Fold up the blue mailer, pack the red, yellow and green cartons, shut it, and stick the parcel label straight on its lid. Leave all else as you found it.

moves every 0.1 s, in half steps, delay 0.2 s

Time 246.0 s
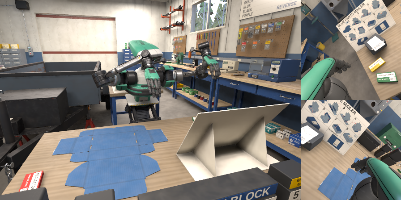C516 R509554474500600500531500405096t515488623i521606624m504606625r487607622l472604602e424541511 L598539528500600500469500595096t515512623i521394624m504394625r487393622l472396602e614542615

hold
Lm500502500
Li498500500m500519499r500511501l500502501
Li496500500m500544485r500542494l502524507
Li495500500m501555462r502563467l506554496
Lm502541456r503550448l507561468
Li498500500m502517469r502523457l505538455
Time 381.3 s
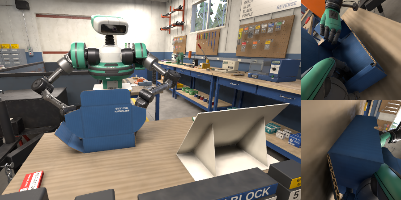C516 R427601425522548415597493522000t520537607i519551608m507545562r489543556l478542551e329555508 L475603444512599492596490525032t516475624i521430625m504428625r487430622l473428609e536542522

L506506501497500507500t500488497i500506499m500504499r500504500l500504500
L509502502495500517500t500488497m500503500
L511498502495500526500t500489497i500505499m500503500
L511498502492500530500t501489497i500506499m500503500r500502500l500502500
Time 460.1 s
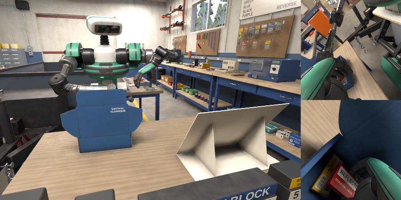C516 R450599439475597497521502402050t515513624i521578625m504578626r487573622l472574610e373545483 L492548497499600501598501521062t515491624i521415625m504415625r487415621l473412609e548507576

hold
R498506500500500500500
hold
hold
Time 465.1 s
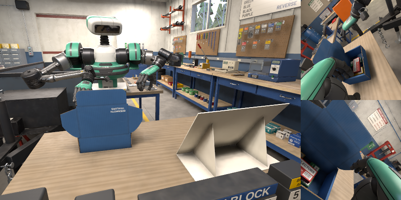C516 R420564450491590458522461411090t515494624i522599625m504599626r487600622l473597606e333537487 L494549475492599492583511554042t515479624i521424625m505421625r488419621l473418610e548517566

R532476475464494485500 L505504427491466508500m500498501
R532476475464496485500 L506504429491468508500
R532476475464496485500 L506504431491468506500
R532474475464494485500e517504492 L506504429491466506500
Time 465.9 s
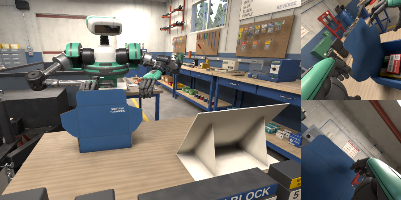C516 R434552438512557418514418445090t515494624i522599625m504599626r487600622l473597606e340540486 L496551444489597478548524584049t515485625i521421626m504421626r487419621l473418610e543527550

R529478461471496488500 L504504430491466506500
R525482452478496492500 L505504434493470506500
R522484446487498495500e523490485 L504504442493472506500
R515488452e520488486 L504502458495478503500
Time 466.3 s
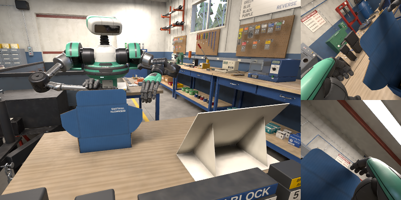C516 R441547430518536408507407465090t515494624i522599625m504599626r487600622l473597606e345542484 L498552429490595471525530592049t515485625i521421626m504421626r487419621l473418610e538532541

R507492466e511492492 L503502473496486503500
R503496483e504496497 L501500487
L499498496
L498498500
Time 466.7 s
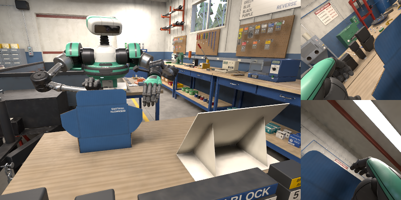C516 R443545421519532407506405469090t515494624i522599625m504599626r487600622l473597606e348540482 L498553420491594467512533593049t515485625i521421626m504421626r487419621l473418610e536534537

hold
R498502500
R499514504
R498526511498498500500
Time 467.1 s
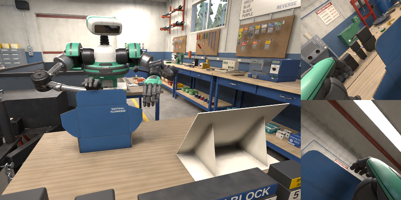C516 R444545421519532407506405468090t515494624i522599625m504599626r487600622l473597606e348540482 L498553420491594467512534593049t515485625i521421626m504421626r487419621l473418610e535534536

R497528523
R493522534
R492524540
R491532543i499497501m500496500e492512510
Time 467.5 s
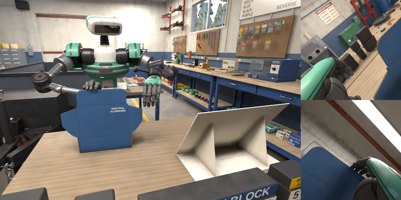C516 R443549425520531407506405470093t515494624i522602625m504602625r487602621l473597606e347542484 L498553420491594467512534593049t515485625i521421626m504421626r487419621l473418610e535534536

R492542539i499494502r500496501
R492552532i499491502m501492500r500493501
R495562524509500502500i500488503m501488501r500490502
R495570517515500503500i500484504m501485502r501486503
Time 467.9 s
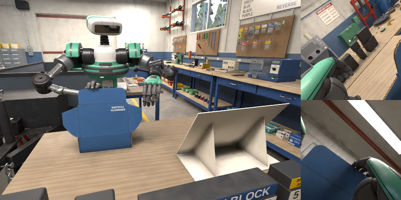C516 R441552433520529406505404472096t515495624i521609623m503608624r487608620l473597606e346544485 L498552421491594467512534593049t515485625i521421626m504421626r487419621l473418610e535534536

R496568509522500506500i500481505r501486503
R497556505526500507500i500483504m500490501r501488502l499507497e495504505
R498546502532498508500i500488502l499507497
R496538503534500507500l500503499
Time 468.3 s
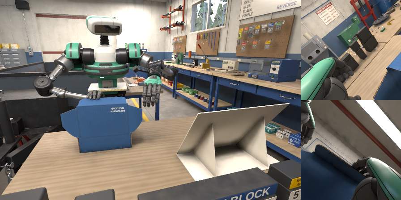C516 R440564438520537409507407463089t515495624i521598625m505599625r488598622l473596607e346549488 L498553420491594467512534593049t515485625i521421626m504421626r487419621l473418610e535535536

R492530510530500506500i500495501r500504500
R484522520524500505500t500503500i500499500m499497500r499499499l500498501
R473508528515498503500t500509500i500504499m499499500r499493499l500494503
R464492532509498502500t500513500i500505499m499500500r500490499l500493503
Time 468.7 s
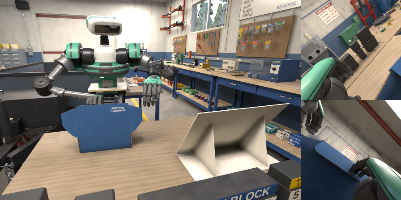C516 R439572440518556419511417445084t515494624i521592627m505595626r488594622l472600605e344548489 L498553421491594467512534593049t515485625i521421626m504421626r487419621l473418610e535534536

R448478517509494504500t500512500r500489500l501491503e438466509
R434466495513490505500t500512500m500501500r500495500l500491502e419444513
R423456473518488507500t500507500i500494500m500496499r500505500l500499501e402424522
R416450458520486506500t499500500i500499500m500498500r500498500l500498501e397410536
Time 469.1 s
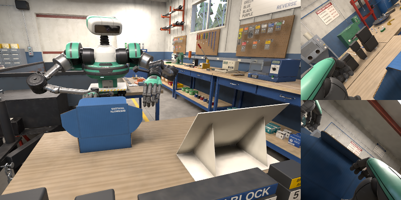C516 R428569444519564425516423438071t515510624i521597626m504595626r487582621l473589609e330542492 L498553420491594467512534593049t515485625i521421626m504421626r487419621l473418610e535534536

R413448453522484508500t500502500i500495500m500493500l500494500
R415450452522484508500i500491500m500489500r500495500l500494500
R427454446522484508500i500490500m500488500r500498500l500497500
R443462434522484508500t500501500i500490500m500495500l500499500
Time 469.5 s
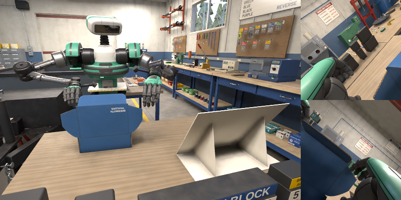C516 R410559435523576439527434430060t515513624i521590626m504588625r488580622l472583609e310523501 L498553420491594467512534593049t515485625i521421626m504421626r487419621l473418610e535534536

R471474418524484507500i500496500m500496500
R495484407524484505500i500496500
R513492403522484506500t501510499i500495500m500496500e540478445
R520496408520486506500t502523496i500489499m500494499e549476439
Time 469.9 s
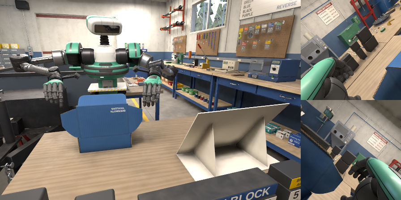C516 R403554422525585453538447424052t515514624i521581626m504581625r488580622l472582609e306516505 L498553421491594467512534593049t515485625i521421626m504421626r487419621l473418610e535534537

R518496429513488505500t500498500i500500499m501500500e543476450
R513500454509492502500i500503500m500502500
R506502478
R501502494502500502500
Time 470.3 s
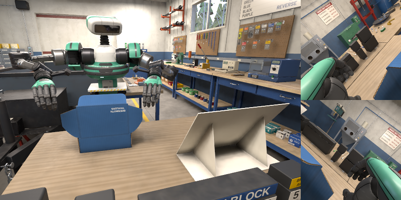C516 R406553405526590466547457423037t516524624i521576625m504577625r488580622l472582609e315511494 L498553420491594467512534593049t515485625i521421626m504421626r488419621l473418610e535534536

hold
hold
R507526496502500502500 L494524499498500500500
R515548493507502505500 L487546499496500501500
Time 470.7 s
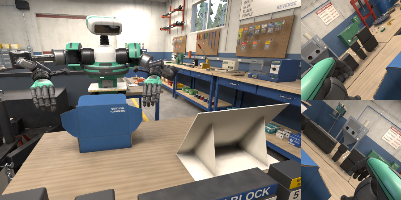C516 R406553403525591467548459422049t515515624i521579626m504579625r488580622l472582609e317510492 L498553420491594467512534593049t515485625i521421626m504421626r487419621l473418610e535534536

R521552494507502505500 L482550500
R524538497507502503500 L480536500498498500500
R520524510 L475520509
R517512521500500502500 L473510520
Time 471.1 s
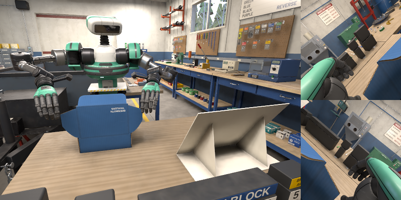C516 R410562402523593472548464420049t515515624i521579626m504579625r488580622l472582609e321513488 L495562420491593465511536593049t515485625i521421626m504421626r487419621l473418610e534538537

R511502532 L477502527
R510500539 L476502532t502500500
R515500542 L472500530t505500500
R521502541t507502501 L467500527t507499500
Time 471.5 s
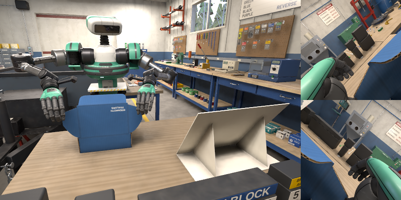C516 R412564408522593472548465420051t510513624i521579626m504579625r488580622l472582609e321515489 L490563425492593465511536593051t509487624i521421626m504421626r488419621l473418610e535540540

R526500537t510503501 L460500523t510497501
R534500534t512504501e511500492 L457500517t512496501
R538500525t510505500 L457502507t511495501
R541500518t507504500 L457502499t507496500e486508482
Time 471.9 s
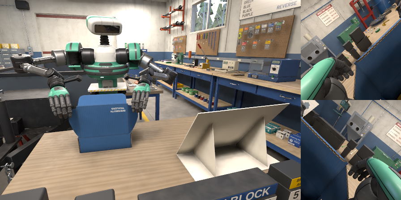C516 R417564416522593472549465420052t514512625i521579626m504579625r488580622l472582609e320515489 L483563430491593465511536593052t514488624i521421626m504421626r488419621l473418610e534542542

R539502512t505504500 L460500494t505496500
R539500512t503503500 L460500494t503497500
R528498508t502504500 L471500496500502500500t502498500
R520498506 L479498496t501498499i501499499
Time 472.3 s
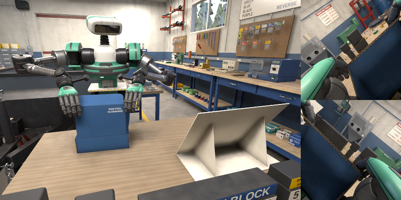C516 R423564418522594472549465420050t518514625i521579626m504579625r488580622l472582609e323516487 L476563430491593465511536593049t519485625i520421626m504421626r487419621l473418610e532543539

Rt501503500 L485498499t500499499
R504498501t500502500 Lt499499499
Lt499500500
Rt500501500
